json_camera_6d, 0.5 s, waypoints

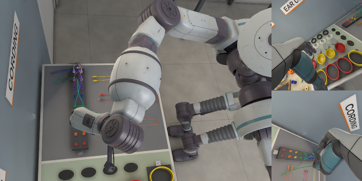R -156 101 828, -4 5 100, -93 -36 -1, 0, tips 24 47 133, 27 68 136, 9 55 79. L 217 433 758, -19 45 87, 98 -2 22, 119, tips 21 14 152, 30 -130 154, 6 -130 154. Base. Camera 1068, 19 -45 -87
{"right": {"position": [-0.156, 0.101, 0.828], "rotation": [-0.360, 0.931, -0.064, -0.932, -0.362, -0.014], "gripper": 0.000, "thumb": [0.024, 0.047, 0.133], "index": [0.027, 0.068, 0.136], "middle": [0.009, 0.055, 0.079]}, "left": {"position": [0.217, 0.433, 0.758], "rotation": [-0.111, -0.893, 0.435, 0.976, -0.015, 0.217], "gripper": 0.119, "thumb": [0.021, 0.014, 0.152], "index": [0.030, -0.130, 0.154], "middle": [0.006, -0.130, 0.154]}, "base": [0.000, 0.000, 0.000]}

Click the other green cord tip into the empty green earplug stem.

{"right": {"position": [-0.173, -0.024, 0.763], "rotation": [-0.035, 0.917, 0.397, -0.965, 0.073, -0.253], "gripper": 0.000, "thumb": [0.026, 0.054, 0.130], "index": [0.029, 0.061, 0.132], "middle": [0.009, 0.055, 0.079]}, "left": {"position": [0.217, 0.433, 0.757], "rotation": [-0.110, -0.893, 0.436, 0.976, -0.015, 0.218], "gripper": 0.119, "thumb": [0.021, 0.014, 0.152], "index": [0.030, -0.130, 0.154], "middle": [0.006, -0.130, 0.154]}, "base": [0.000, 0.000, 0.000]}
